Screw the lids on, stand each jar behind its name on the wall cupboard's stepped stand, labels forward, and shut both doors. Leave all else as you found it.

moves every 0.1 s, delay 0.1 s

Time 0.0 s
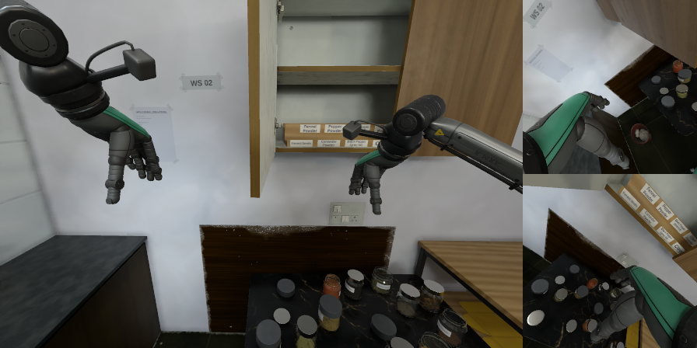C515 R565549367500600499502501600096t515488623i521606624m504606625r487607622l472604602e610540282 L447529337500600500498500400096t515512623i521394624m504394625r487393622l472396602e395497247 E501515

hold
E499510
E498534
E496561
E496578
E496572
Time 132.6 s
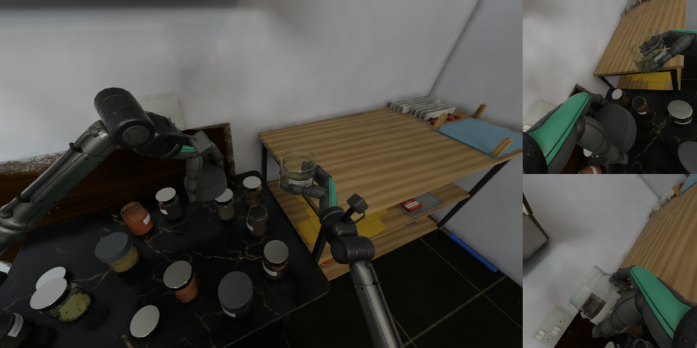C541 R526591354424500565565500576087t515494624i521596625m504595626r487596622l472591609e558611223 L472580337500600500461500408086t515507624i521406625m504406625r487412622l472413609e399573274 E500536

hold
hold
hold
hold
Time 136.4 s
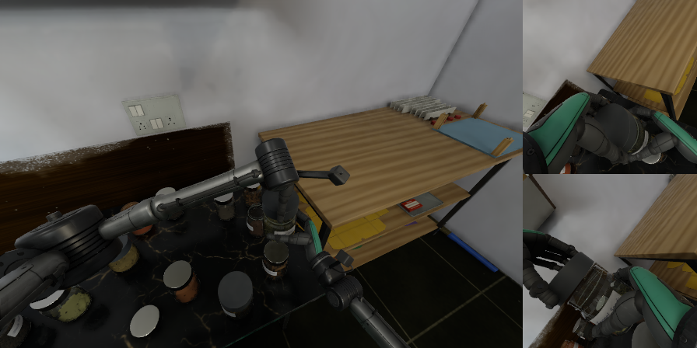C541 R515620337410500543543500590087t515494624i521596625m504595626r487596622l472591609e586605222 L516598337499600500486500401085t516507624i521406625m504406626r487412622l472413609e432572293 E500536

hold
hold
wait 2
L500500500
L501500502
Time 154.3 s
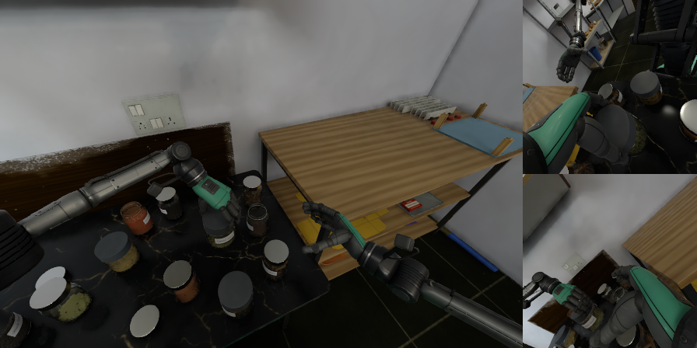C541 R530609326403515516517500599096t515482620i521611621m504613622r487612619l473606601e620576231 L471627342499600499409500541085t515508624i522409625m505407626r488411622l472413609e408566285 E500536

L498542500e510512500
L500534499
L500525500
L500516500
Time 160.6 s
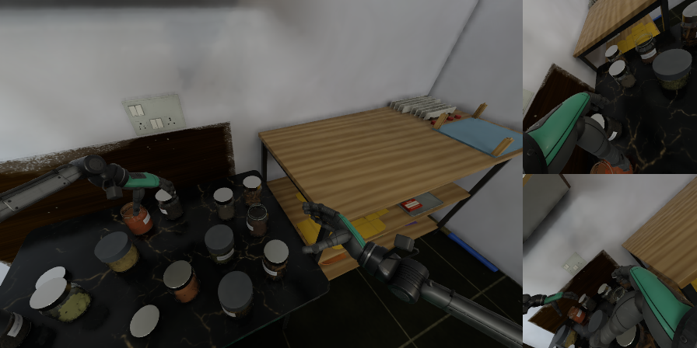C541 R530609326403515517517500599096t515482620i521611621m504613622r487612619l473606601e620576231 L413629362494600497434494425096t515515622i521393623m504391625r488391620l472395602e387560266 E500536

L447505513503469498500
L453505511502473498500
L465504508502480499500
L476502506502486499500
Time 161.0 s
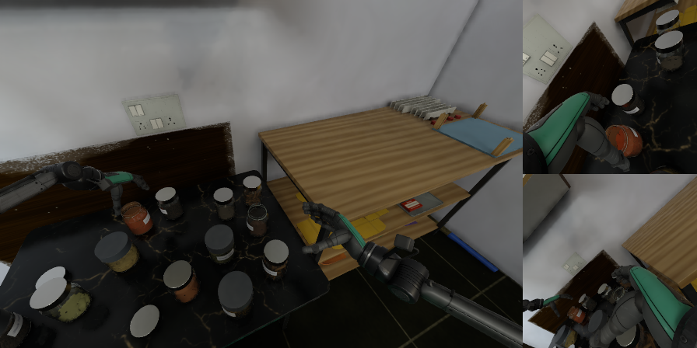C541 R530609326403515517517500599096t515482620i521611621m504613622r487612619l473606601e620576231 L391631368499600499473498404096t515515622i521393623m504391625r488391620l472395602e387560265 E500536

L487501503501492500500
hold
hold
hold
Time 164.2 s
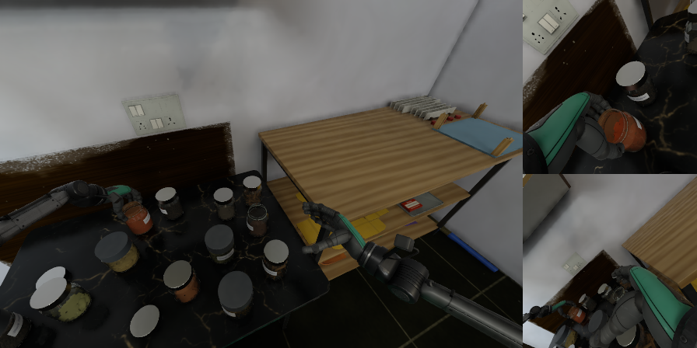C541 R530609326403515517517500599096t515482620i521611621m504613622r487612619l473606601e620576231 L384648371500600500486500401062t516494624i521415625m504418626r488421621l472411609e394568270 E500536

Lt501470497i500507500m500505499
Lt503454490i500516498m500511497r500499500
Lt504453488i500522497m500514497
Lt503454487i499526496m501518496
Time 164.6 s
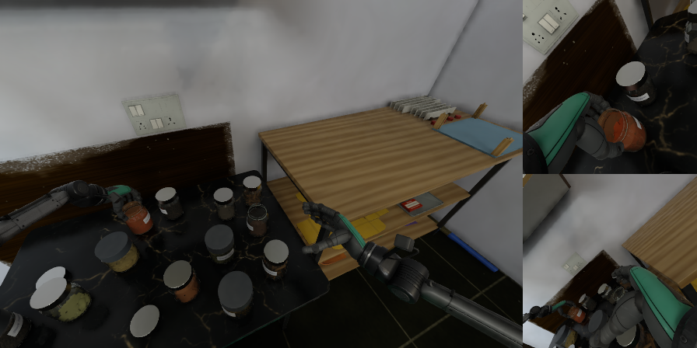C541 R530609326403515517517500599096t515482620i521611621m504613622r487612619l473606601e620576231 L384647371500600500486500401059t515490624i521415626m504416626r487421621l472420609e393568270 E500536

Lm501519496r500502500l500502500
hold
hold
R496500504500500501500t500504502i500497502m500496502r500497502l499500500 L500494500
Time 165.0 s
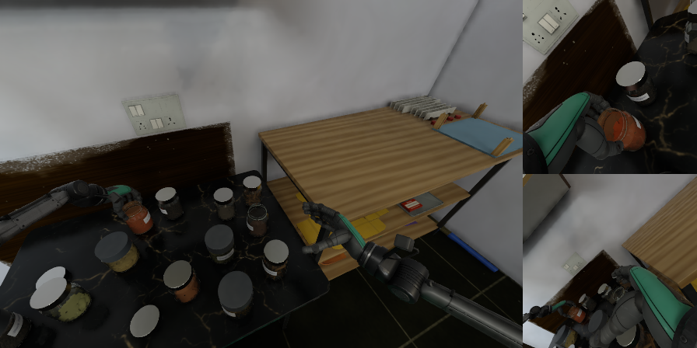C541 R530609326403515517517500599096t515482620i521611621m504613622r487612619l473606601e620576231 L384647371500600500486500401058t515489624i521415626m504416626r487423621l472421609e393568270 E500536

R492501510501500503500 L500487500e493491497
R485501519501501505500t500503501i500500501m501500500 L499475501e488485495
R479501525501501507500t500508502i500498500m500499500 L500465500
R476501528501501507500t500501500i500498501m500499501r500499500 L500455500
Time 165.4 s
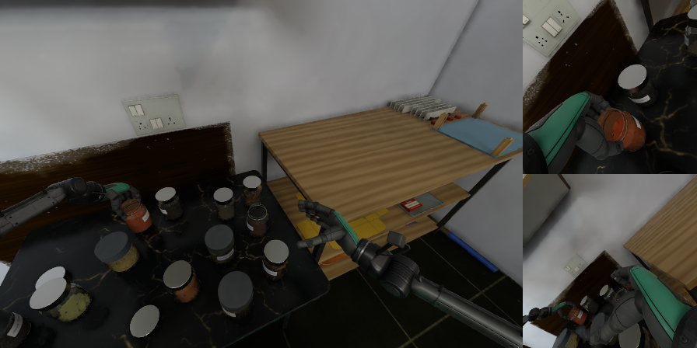C541 R527610330402511517517499599096t515485622i521610622m504610623r487610620l472604602e618580234 L384643370500600500486500401058t515489625i521415626m504416626r487423621l472421609e391565269 E500536

R477501528501501507500t500504501i500495502m500498501 L501449500
R482501522501500505500t500511502i500493502m500497500 L505448499
R489501514500500503500t500497500i500501500m500501500 L513451498
R496500507m500501501 L525456497500501499500
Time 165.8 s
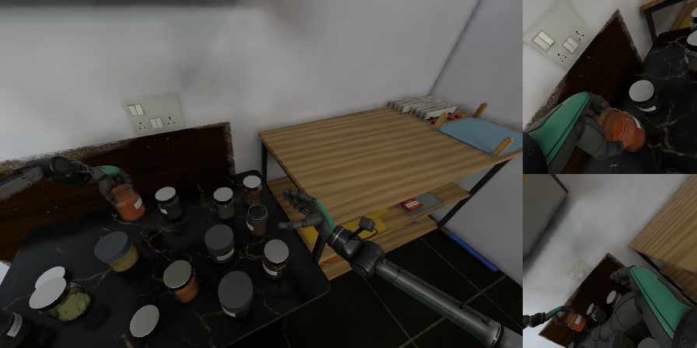C541 R517610341402501517517500599096t515492623i521604624m504608624r487609621l472604602e609588244 L385624370500600500486500401058t515489625i521415626m504416626r487423621l472421609e385557264 E500536

L537462496
L549471495
L556477494499501500500e499492501
R500500500 L561483492
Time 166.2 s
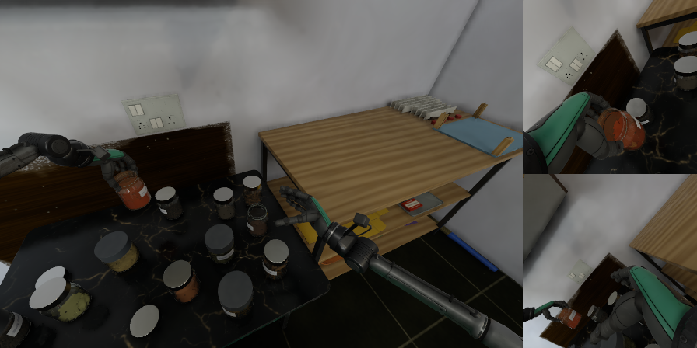C541 R516610343402500517517500598096t515486622i521608623m504609625r487609621l472604602e607589246 L399608369500600501486501401058t515489625i521415626m504416626r487423621l472421609e382552262 E500536

L562486491500501500500
L564490489
L564490489
L563490488
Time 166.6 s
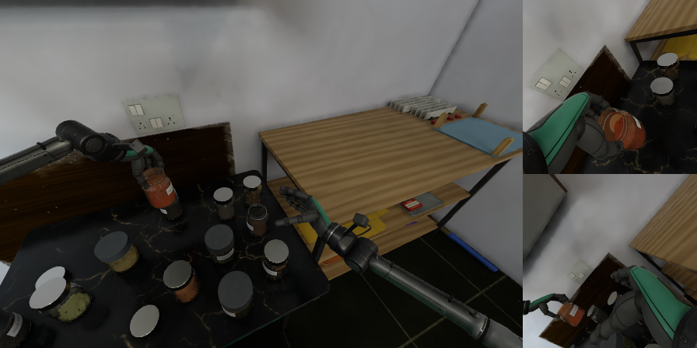C541 R516610343402500518518500598096t515486622i521608623m504609625r487609621l472604602e607589246 L425603365500600500484500401058t515489625i521415626m504416626r487423621l472421609e383551264 E500536

L563491488e513504520
L563492486e516504522
L563492485e519505524
L562492484e523506526
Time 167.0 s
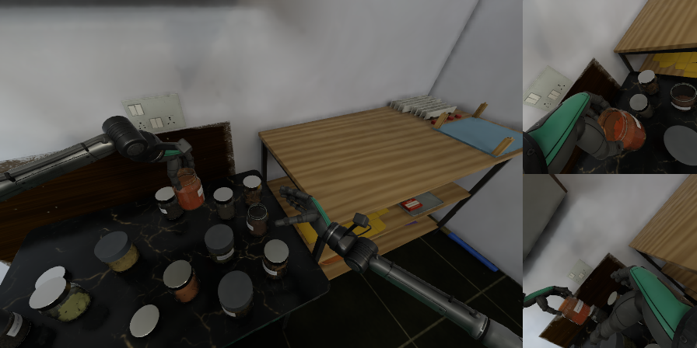C541 R516610343402500518518500598096t515486622i521608623m504609625r487609621l472604602e607589246 L451600360500600500484500401058t515489625i521415626m504416626r487423621l472421609e389554272 E500536

L562493484e527507527
L562493483499500500500e531507528
L561491483e534505528
L555493483500499500500e533504525
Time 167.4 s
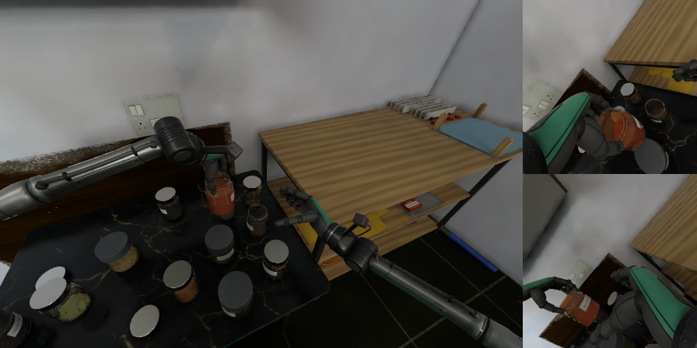C541 R516610343402500518518500598096t515486622i521608623m504609625r487609621l472604602e607589246 L476597353500600500485500401058t515489625i521415626m504416626r487423621l472421609e400557283 E500536

L546493485e530503520
L533495489e523502514
L521496493e516500509
L510498496
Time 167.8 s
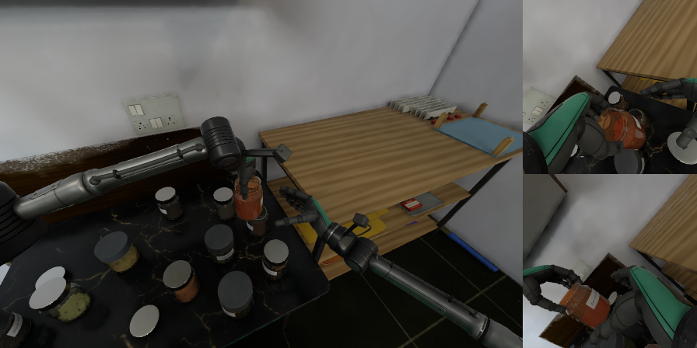C541 R516610343402500518518500598096t515486622i521608623m504609625r487609621l472604602e607589246 L495594347500600500486500401058t515489625i521415626m504416626r487423621l472421609e412558291 E500536

hold
hold
hold
hold
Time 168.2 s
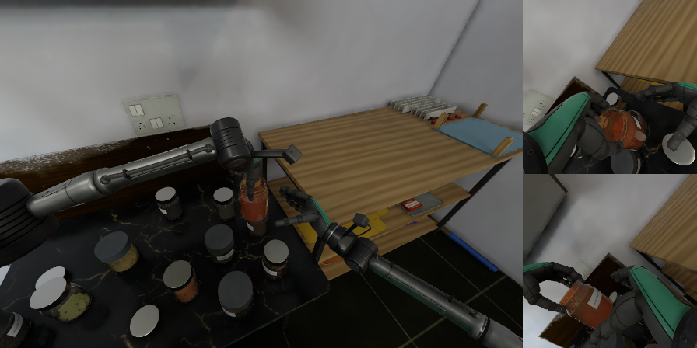C541 R516610343402500518518500598096t515486622i521608623m504609625r487609621l472604602e607589246 L498594346500600500486500401058t515489625i521415626m504416626r487423621l472421609e414558292 E500536

hold
hold
hold
hold
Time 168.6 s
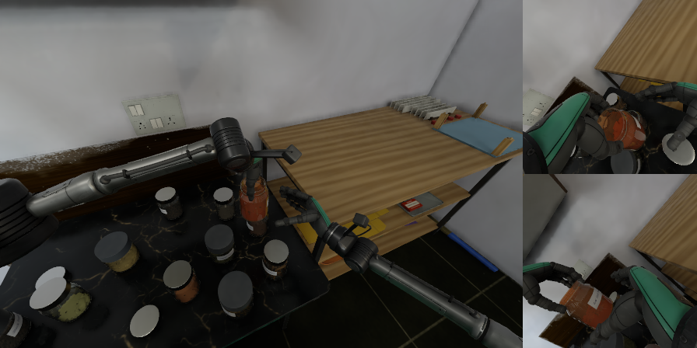C541 R516610343402500518518500598096t515486622i521608623m504609625r487609621l472604602e607589246 L498594346500600500485500401058t515489625i521415626m504416626r487423621l472421609e414558292 E500536

R495499500
R489499501
R480498503
R474498504
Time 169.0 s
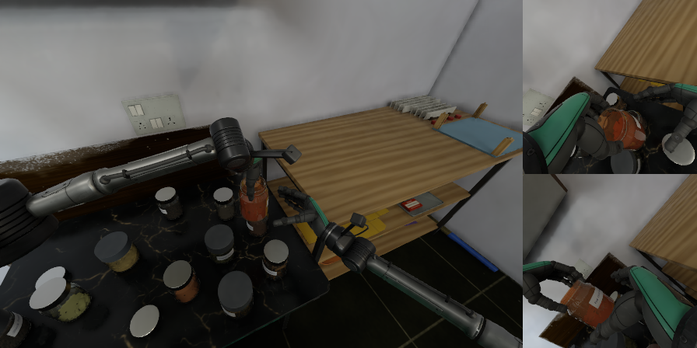C541 R515610343402500518518500598096t515486622i521608623m504609625r487609621l472604602e606590246 L498594346500600500485500401058t515489625i521415626m504416626r487423621l472421609e414558292 E500536

R471499504
R472499504501501500500
R475499504
R478500504500500500500
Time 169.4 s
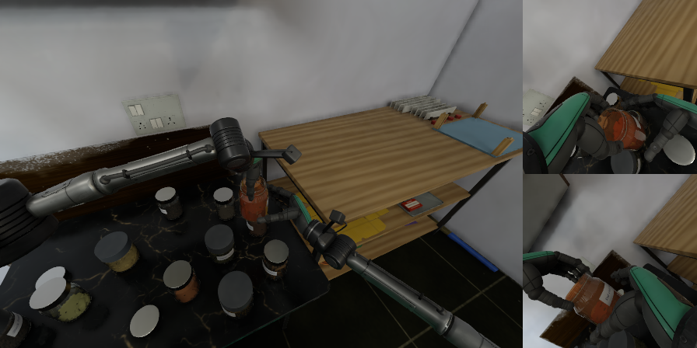C541 R503609345402500518518500598096t515486622i521608623m504609625r487609621l472604602e597597248 L498594346500600500486500401058t515489625i521415626m504416626r487423621l472421609e414558292 E500536

R483500503
R488500502
hold
hold
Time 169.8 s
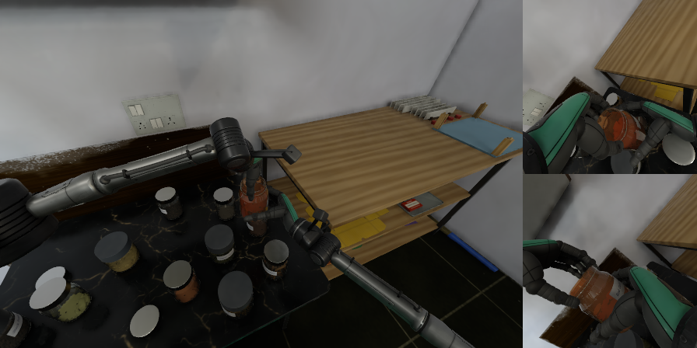C541 R495609347402500518518500598096t515486622i521608623m504609625r487609621l472604602e591600250 L498594346500600500485500401058t515489625i521415626m504416626r487423621l472421609e414558292 E500536

R500499499
hold
Rt500504501i500496501m500496500r500498501l500497502
Rt500510502i500491502m500490500r500492501l500493504
Rt500512502i500489502m500488501r500489501l500490505
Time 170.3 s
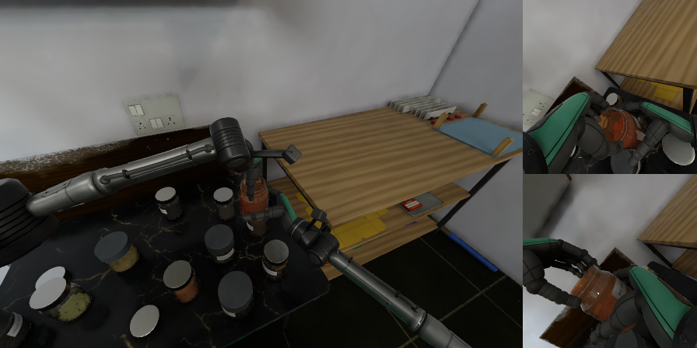C541 R495609347402500518518500598096t515487623i521607624m504608625r487608621l472603603e591600250 L498594346500600500485500401058t515489625i521415626m504416626r487423621l472421609e414558292 E500536

Ri500491501m500488501r500488500l500490504
Rt500509500i500489500m500487500r500488500l500489503
Rt500511500i500489500m500488500r500488500l500495502
Rt500504500i500491500m500495500r500495500
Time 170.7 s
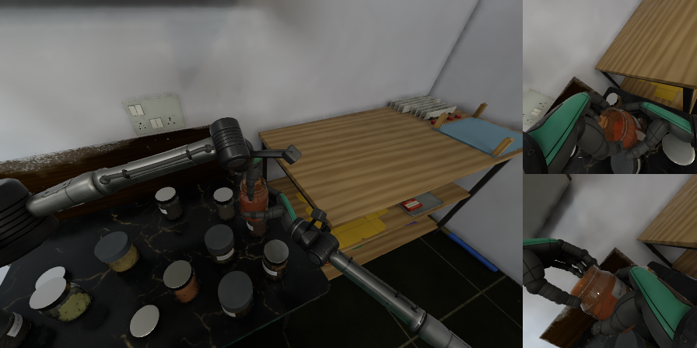C541 R495609347402500518518500598077t515500625i521593626m504591626r488593621l472590609e591600250 L498594346500600500485500401058t515489625i521415626m504416626r487423621l472421609e414558292 E500536

Rt500508501i500497501m500499500r500499500l501498501
Rt500527499i500489500m500495499r500498500l501498500
Rt501544494i500480499m500490498r500495500
Rt502548491i499477498m500488498r500494500l500497501
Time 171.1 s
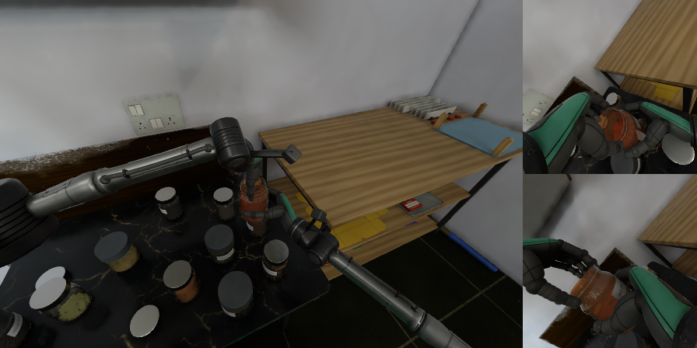C541 R495609347402500518518499598072t516502625i521589626m504588625r487589622l472590609e591600250 L498594346500600500486500401058t516489625i521415626m504416626r487423621l472421609e414558292 E500536

Rt502549490i499475497m500486498r500494500l500498501
Ri500474497
Rt502548489m500485498
hold
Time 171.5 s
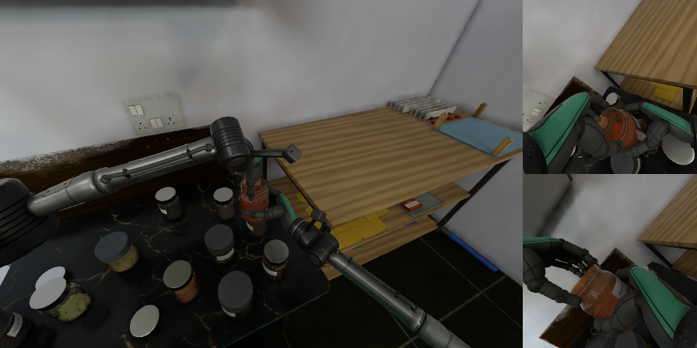C541 R495609347402500518518499598069t517504624i521589625m504588625r487588622l472591609e590600250 L498594346500600500486500401058t516489625i521415626m504416626r487423621l472421609e414558292 E500536

hold
Rt502549489i499473497m500484498
hold
Rt502547490
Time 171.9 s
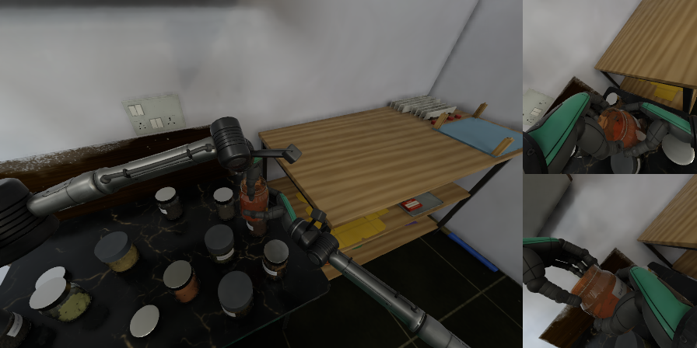C541 R495609347402500518518499598069t517504624i521588625m504588625r487588622l472591609e590600250 L498594346500600500486500401058t516489625i521415626m504416626r487423621l472421609e414558292 E500536

hold
Rt502546491i500474497
hold
Rt502545491i500475497m501485498
